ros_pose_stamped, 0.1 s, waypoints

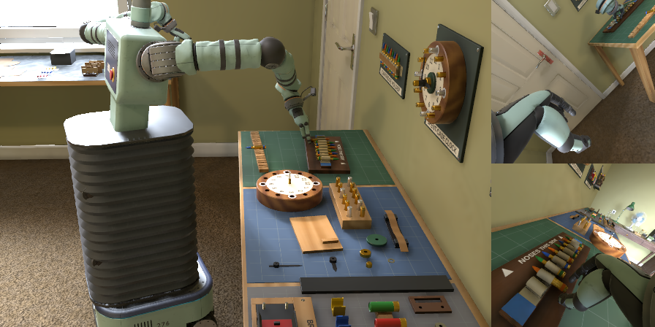R 549 -251 37, 31 -13 -94, -40 -92 0, 14, tips 13 21 105, 13 58 105, 6 36 62. L 301 420 202, 0 1 -100, -94 34 0, 26, tips 13 -12 104, 13 -66 105, 5 -36 62. Base. Camera -285 -1783 753, 33 84 -42, 93 -37 -1
right_pose: {position: {x: 0.5485, y: -0.2508, z: 0.0375}, orientation: {x: 0.965, y: -0.199, z: 0.168, w: 0.033}}
right_gripper: {position: 0.0138}
right_thumb: {thumb_x: 0.0126, thumb_y: 0.0209, thumb_z: 0.1048}
right_index: {index_x: 0.0128, index_y: 0.0581, index_z: 0.1052}
right_middle: {middle_x: 0.0056, middle_y: 0.0365, middle_z: 0.0623}
left_pose: {position: {x: 0.3008, y: 0.4204, z: 0.2023}, orientation: {x: -0.575, y: 0.818, z: 0.002, w: 0.002}}
left_gripper: {position: 0.0265}
left_thumb: {thumb_x: 0.0126, thumb_y: -0.0122, thumb_z: 0.1044}
left_index: {index_x: 0.0130, index_y: -0.0661, index_z: 0.1053}
left_middle: {middle_x: 0.0053, middle_y: -0.0364, middle_z: 0.0620}
base: {forward: 0.0000, left: 0.0000, turn_left: 0.000}

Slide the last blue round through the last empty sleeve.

right_pose: {position: {x: 0.5432, y: -0.2391, z: 0.0361}, orientation: {x: 0.965, y: -0.199, z: 0.167, w: 0.033}}
right_gripper: {position: 0.0137}
right_thumb: {thumb_x: 0.0127, thumb_y: 0.0203, thumb_z: 0.1048}
right_index: {index_x: 0.0127, index_y: 0.0587, index_z: 0.1057}
right_middle: {middle_x: 0.0055, middle_y: 0.0366, middle_z: 0.0621}
left_pose: {position: {x: 0.3009, y: 0.4207, z: 0.2022}, orientation: {x: -0.575, y: 0.818, z: 0.000, w: 0.002}}
left_gripper: {position: 0.0258}
left_thumb: {thumb_x: 0.0132, thumb_y: -0.0120, thumb_z: 0.1044}
left_index: {index_x: 0.0130, index_y: -0.0662, index_z: 0.1053}
left_middle: {middle_x: 0.0053, middle_y: -0.0365, middle_z: 0.0617}
base: {forward: -0.0002, left: 0.0003, turn_left: 0.001}
